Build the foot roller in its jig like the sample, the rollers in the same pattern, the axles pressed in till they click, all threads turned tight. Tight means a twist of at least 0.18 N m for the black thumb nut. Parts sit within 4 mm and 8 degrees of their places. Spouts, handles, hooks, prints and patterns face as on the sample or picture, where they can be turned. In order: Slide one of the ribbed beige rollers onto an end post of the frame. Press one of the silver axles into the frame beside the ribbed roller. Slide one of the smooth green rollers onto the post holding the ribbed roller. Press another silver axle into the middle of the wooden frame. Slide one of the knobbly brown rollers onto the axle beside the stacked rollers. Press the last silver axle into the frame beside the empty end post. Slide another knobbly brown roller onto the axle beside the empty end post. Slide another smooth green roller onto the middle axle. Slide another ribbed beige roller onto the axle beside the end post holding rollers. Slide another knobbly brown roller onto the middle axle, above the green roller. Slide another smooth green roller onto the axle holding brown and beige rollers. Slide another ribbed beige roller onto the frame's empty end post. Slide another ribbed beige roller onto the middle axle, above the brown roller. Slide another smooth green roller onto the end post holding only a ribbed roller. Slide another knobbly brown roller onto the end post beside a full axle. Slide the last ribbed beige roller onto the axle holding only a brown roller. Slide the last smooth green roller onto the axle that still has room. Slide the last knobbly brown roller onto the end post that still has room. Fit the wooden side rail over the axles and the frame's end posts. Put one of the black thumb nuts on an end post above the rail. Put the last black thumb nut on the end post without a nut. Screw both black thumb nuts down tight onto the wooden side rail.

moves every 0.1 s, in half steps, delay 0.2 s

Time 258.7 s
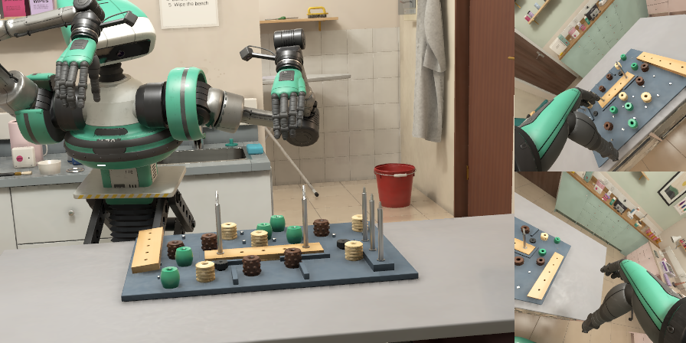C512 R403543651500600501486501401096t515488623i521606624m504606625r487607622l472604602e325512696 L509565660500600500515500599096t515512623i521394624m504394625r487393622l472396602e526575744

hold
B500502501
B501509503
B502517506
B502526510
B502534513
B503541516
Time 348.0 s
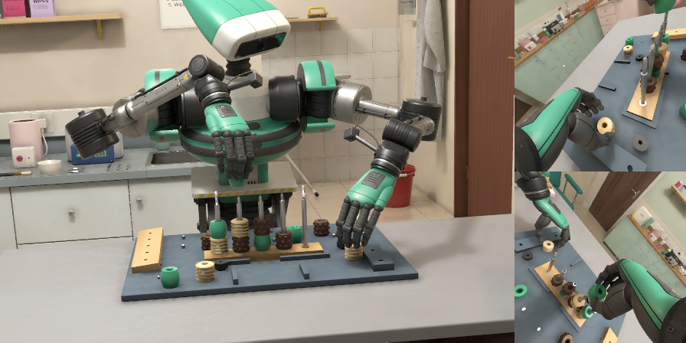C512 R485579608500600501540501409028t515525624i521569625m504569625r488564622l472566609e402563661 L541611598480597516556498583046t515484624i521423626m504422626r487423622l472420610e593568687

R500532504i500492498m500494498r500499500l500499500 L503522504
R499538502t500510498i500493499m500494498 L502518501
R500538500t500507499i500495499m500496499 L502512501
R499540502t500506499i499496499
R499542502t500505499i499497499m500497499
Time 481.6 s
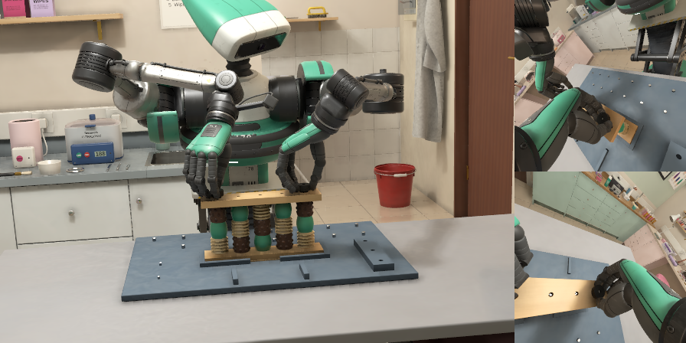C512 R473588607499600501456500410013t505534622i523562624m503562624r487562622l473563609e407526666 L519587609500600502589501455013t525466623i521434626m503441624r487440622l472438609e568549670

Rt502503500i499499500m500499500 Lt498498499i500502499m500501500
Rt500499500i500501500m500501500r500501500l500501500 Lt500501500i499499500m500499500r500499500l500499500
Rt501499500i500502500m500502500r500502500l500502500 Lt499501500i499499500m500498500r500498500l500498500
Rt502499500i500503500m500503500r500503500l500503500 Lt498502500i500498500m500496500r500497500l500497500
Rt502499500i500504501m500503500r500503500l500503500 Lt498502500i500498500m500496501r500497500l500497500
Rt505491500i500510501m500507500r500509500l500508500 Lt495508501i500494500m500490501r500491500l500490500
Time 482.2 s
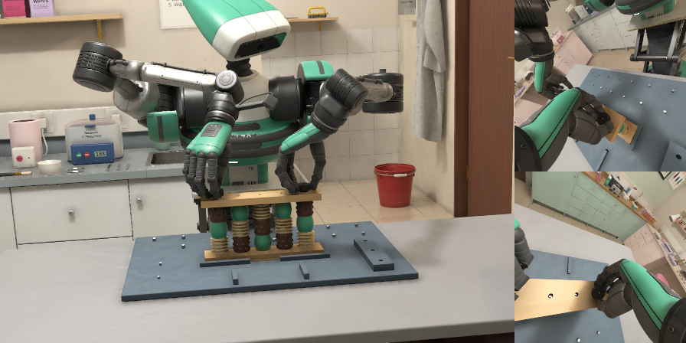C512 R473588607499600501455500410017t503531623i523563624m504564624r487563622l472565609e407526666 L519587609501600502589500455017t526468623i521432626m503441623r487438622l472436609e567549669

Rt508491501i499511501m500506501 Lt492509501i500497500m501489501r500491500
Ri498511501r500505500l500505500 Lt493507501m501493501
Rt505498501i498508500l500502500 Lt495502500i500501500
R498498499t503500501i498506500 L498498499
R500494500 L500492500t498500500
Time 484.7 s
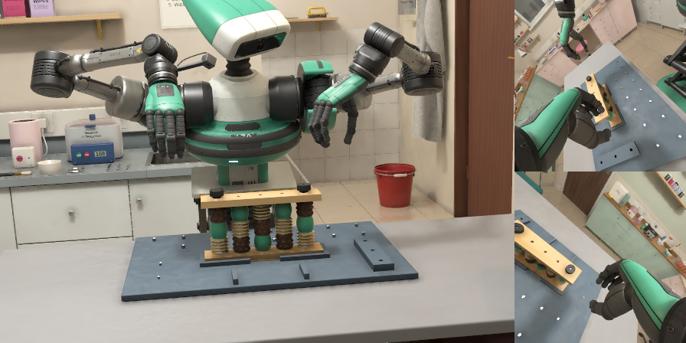C512 R453568617500600501515501401034t515522624i521571625m504571625r487572622l472574609e376530686 L536567623501600502599499513035t515478624i521429626m504428625r487428622l472426609e596541692

hold
hold
hold
hold
hold
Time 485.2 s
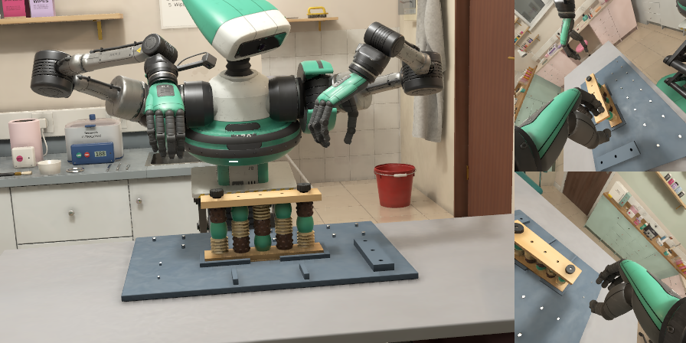C512 R453568617500600501515502401034t515522624i521571625m504571625r487572622l472574609e377530686 L536566623501600502599499513035t515478624i521429626m504428625r487428622l472426609e596541692

hold
hold
hold
hold
hold
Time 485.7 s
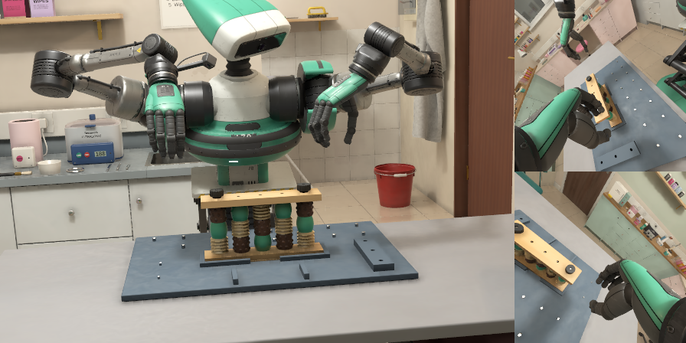C512 R453568617500600501515502401034t515522624i521571625m504571625r487572622l472574609e377530686 L536566623501600502599499513035t515478624i521429626m504428625r487428622l472426609e596541692

done
